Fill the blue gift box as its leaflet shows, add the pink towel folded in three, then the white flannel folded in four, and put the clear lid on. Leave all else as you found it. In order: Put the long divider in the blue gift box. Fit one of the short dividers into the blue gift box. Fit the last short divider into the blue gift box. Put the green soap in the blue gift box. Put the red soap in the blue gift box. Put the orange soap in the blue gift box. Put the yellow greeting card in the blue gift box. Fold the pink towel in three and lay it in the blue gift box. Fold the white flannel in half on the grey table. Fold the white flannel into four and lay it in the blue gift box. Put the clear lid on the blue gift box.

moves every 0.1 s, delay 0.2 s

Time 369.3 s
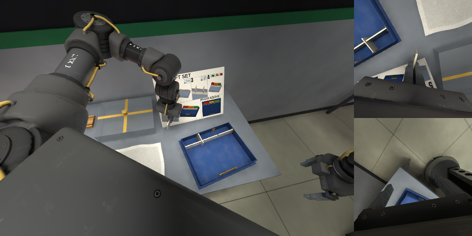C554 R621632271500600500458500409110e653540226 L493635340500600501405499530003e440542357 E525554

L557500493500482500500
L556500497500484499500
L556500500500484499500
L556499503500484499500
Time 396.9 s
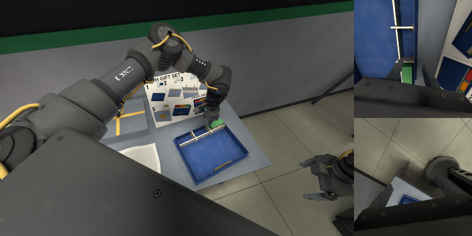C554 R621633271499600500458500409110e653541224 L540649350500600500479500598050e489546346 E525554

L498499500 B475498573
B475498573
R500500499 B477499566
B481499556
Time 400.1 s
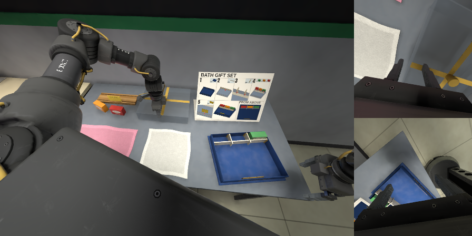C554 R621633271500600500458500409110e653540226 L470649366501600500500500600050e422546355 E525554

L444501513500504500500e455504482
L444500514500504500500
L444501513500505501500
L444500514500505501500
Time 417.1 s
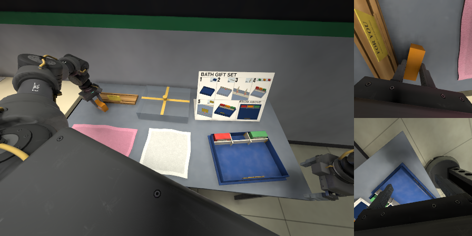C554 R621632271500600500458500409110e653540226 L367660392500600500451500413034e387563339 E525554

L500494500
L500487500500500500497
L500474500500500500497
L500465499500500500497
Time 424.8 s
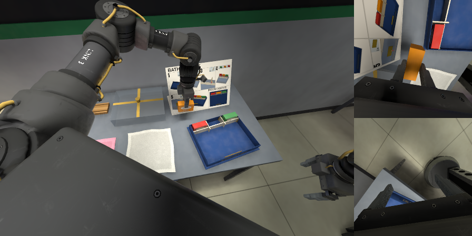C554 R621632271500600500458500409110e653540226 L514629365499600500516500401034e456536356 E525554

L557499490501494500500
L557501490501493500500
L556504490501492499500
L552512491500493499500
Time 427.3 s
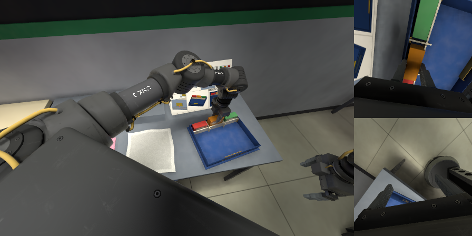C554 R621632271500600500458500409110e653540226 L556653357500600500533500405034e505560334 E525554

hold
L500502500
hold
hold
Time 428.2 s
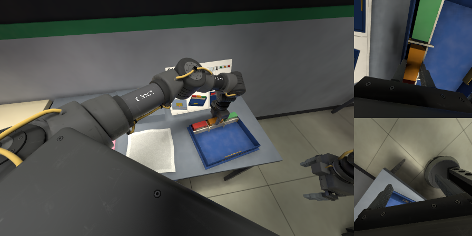C554 R621632272500600500458500409110e653540226 L556658357500600500532500405034e506564332 E525554

L500500500
hold
hold
hold
L500492500500500500474
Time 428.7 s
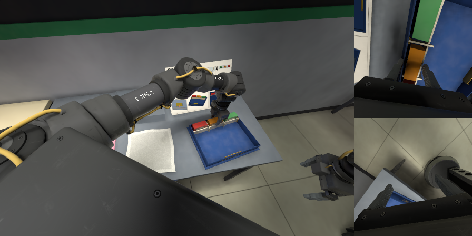C554 R621632272500600500458500409110e653540226 L556658357500600500532500405050e506564332 E525554

L498483500
L486478502
L471479502
L455486505500501500500e451481537
L445493506e444486536
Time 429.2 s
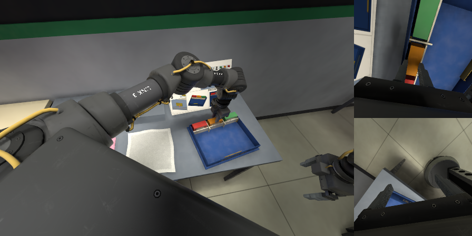C554 R621632272500600500458500409110e653540226 L555653358500600500532500405024e502559336 E525554

L440499506e441490531
L441499505500501500500
L441499505500502501500
L441499505
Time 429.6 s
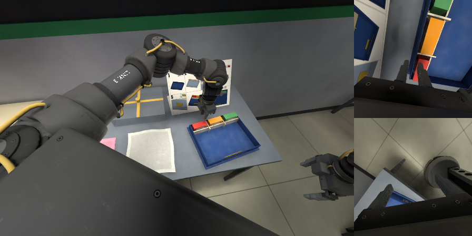C554 R621632271500600500458500409110e653540226 L535649360500600500532500405024e481553350 E525554

L440499506499501500500
L440499507499501500500
L440499507e444493506
L440499507500502501500e446492502
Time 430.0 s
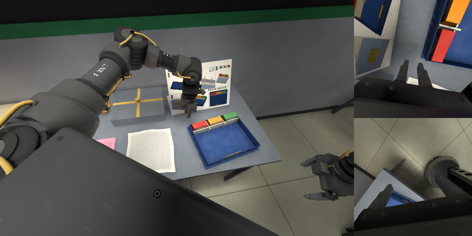C554 R621632272500600500458500409110e653540226 L511649362500600500530500405024e457551357 E525554

L442499507e446493499
L441499508e447496495
L441499509500501500500e446495492
L441499509500502500500
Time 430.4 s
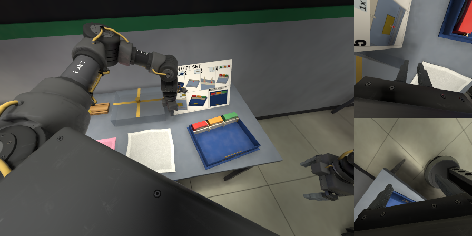C554 R621632272500600500458500409110e653540226 L487648364500600500528500404024e435549357 E525554

L441499510
L442499510
L441499511500501501500
L441499510
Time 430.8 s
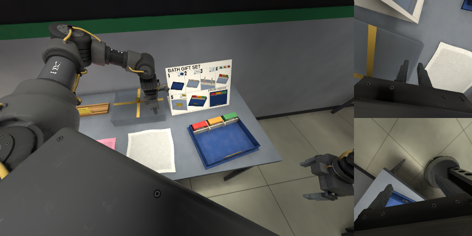C554 R621633271500600500458500409110e654541226 L464648368500600500526500403024e413548353 E525554

L441499510500502500500e458497478
L441499510e461500477
Re500501500 L442499510500501500500e463505476
L442498509500501501500
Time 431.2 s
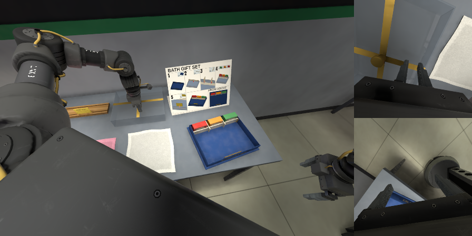C554 R621632272500600500458500409110e653540226 L440648372499600500524500403024e395547345 E525554

L441499509
L442499508500502500500
L441499506
L440499505
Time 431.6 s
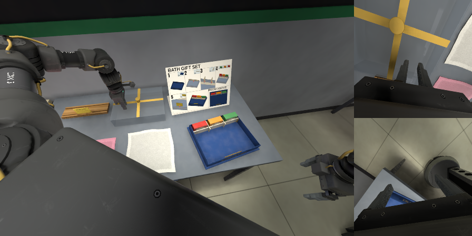C554 R621632272500600500458500409110e654541226 L416647376499600500523500403024e382549335 E525554

L441499504501501501500
L441499503
L441499501500501501500
L441499500500501500500
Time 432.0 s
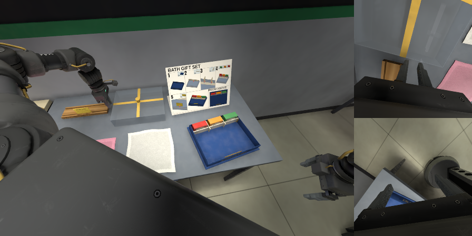C554 R621632272500600500458500409110e654541226 L393647378500600500521500402024e373550327 E525554

L441499498
L440499498500502501500
L441499497500502501500
L446499498
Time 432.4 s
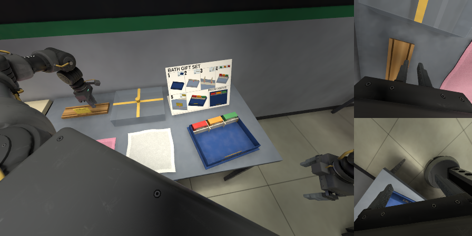C554 R621632272500600500458500409110e653541226 L369646378500600500520500402024e368552322 E525554

L460499498
L475499500
L487500500
L494500500
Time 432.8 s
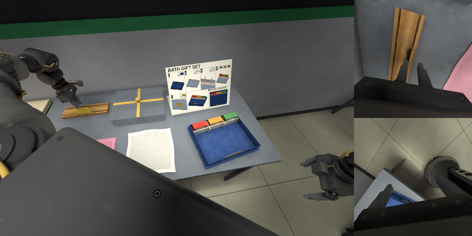C554 R621632272500600500458500409110e654541226 L348646377500600500518500402024e370553324 E525554

L498500500
hold
hold
hold
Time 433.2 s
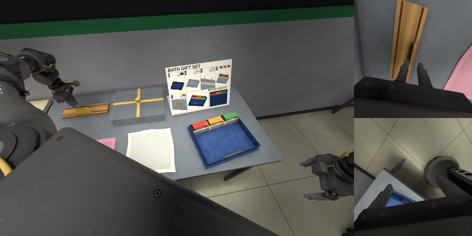C554 R621632272500600500458500409110e653541226 L344646377499600500518500402024e371554325 E525554

L500505501500501500500
L501511503
L501519503500501499500
L500524503500501499500
L500523502
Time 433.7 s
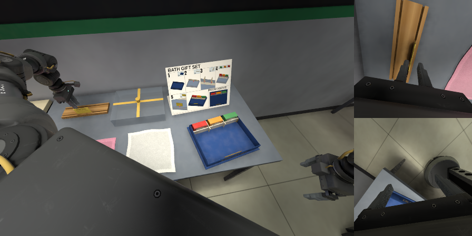C554 R621632272500600500458500409110e653541226 L344648377499600500517500401024e372555326 E525554

L500517501
L500508500
L500502499
hold
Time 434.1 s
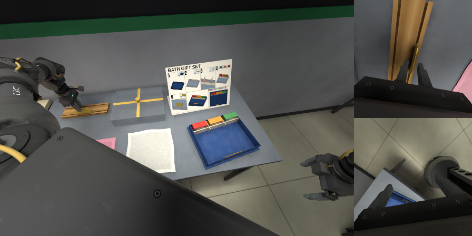C554 R621632271500600500458500409110e654541225 L344657378500600500516500401024e375561329 E525554

hold
hold
L500500500500500500476
hold
hold
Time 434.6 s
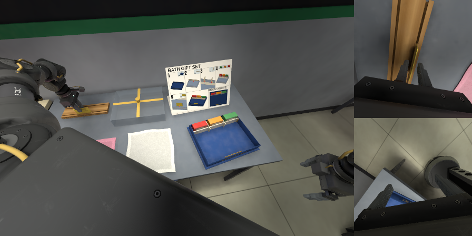C554 R621632271500600500458500409110e653541226 L344657378500600500516500401024e375561329 E525554

hold
hold
hold
hold
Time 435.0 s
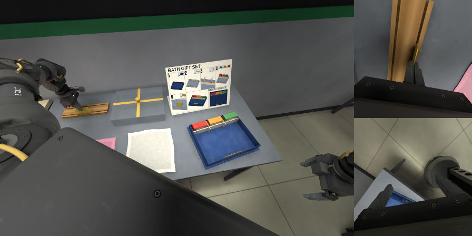C554 R621632272500600500458500409110e653541226 L344657378500600500516500401001e375561329 E525554

hold
L500492500
L500482500
L502468500
L507460501
L521461503500499500500
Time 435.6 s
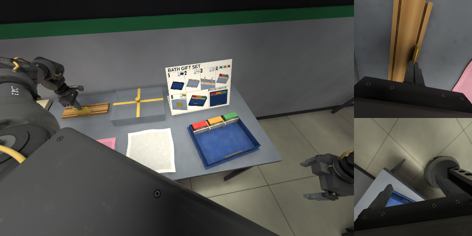C554 R621632271500600500458500409110e653541225 L344654378500600500516500401001e374559328 E525554

L536471505500497500500
L549484507500496500500
L556494507499496500500
L559499504499496500500
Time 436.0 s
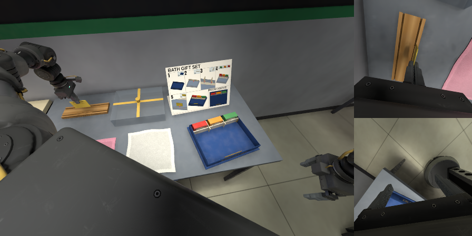C554 R621632272500600500458500409110e653541226 L351640379500600501518501402001e370551324 E525554

L559500498500496500500
L558500491500496499500
L557500485500496499500
L556500480500495499500
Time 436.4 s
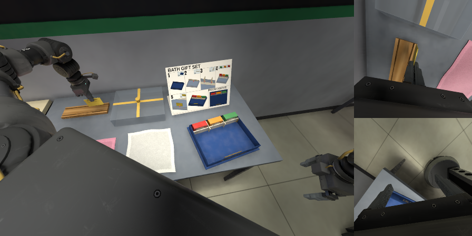C554 R621632271500600500458500409110e653540225 L374638381499600500524500403001e369550323 E525554

Re500500499 L555500477500495499500e502497503
L554500474499495499500
L553500472499495499500
L552500470499495499500
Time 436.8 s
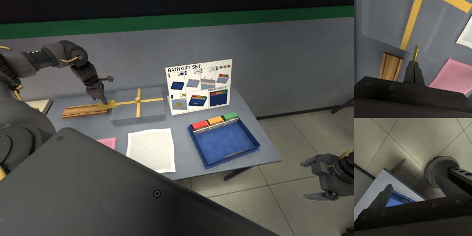C554 R621632272500600500458500409110e653540226 L397638374499600501530501405001e370550323 E525554

L551501470500495499500
L552501470500496499500
L552501470499496500500e522496523
L551500470499496500500e528496526
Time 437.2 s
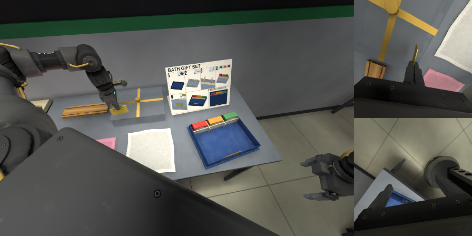C554 R621632272500600500458500409110e653540226 L418638363500600501536501407001e373550327 E525554

L553500470499495500500e536495530
L553500470499495499500e541492530
L552500471499496499500e548489531
L549500471500496500500
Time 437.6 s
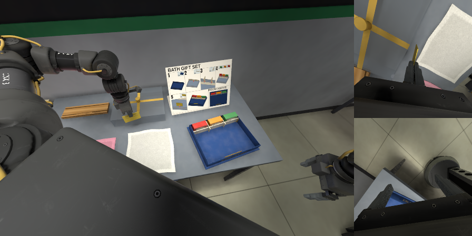C554 R621632272500600500458500409110e653541226 L438639351499600501542501409001e384549338 E525554

L547499473500496500500
L536501479499496499500
L524500486
L512500492
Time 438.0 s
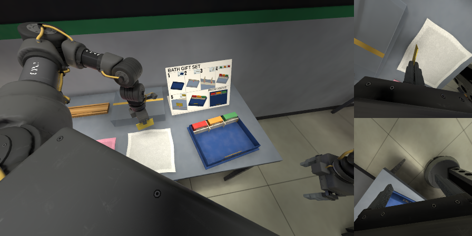C554 R621632272500600500458500409110e653540226 L459639339499600501547501412001e405546350 E525554

L504500497500500500500
L500500500
hold
hold
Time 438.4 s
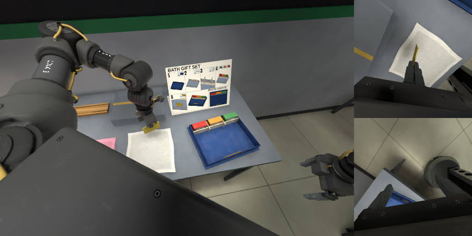C554 R621632272500600500458500409110e653540226 L465639335500600500549500413001e413546353 E525554

B501500495
B505500480
B510500461
R502501499 B514499448
